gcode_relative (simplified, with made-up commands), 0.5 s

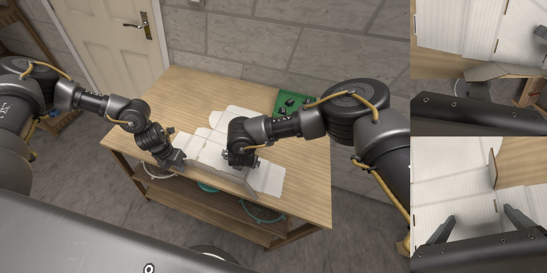R 524 -16 18, 47 -5 -88, -11 -99 0, 110. L 421 199 21, 6 -35 -93, -16 -93 34, 0. Base. Head 15 52. Camera 120 20 662, 59 16 -79, 27 -96 0

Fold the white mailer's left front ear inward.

T1 G91 G1 X0.0 Y0.0 Z0.0 A0.0 B0.0 C0.0 S109.9
T2 G91 G1 X56.3 Y-10.4 Z5.8 A-0.7 B-4.1 C0.0 S0.0
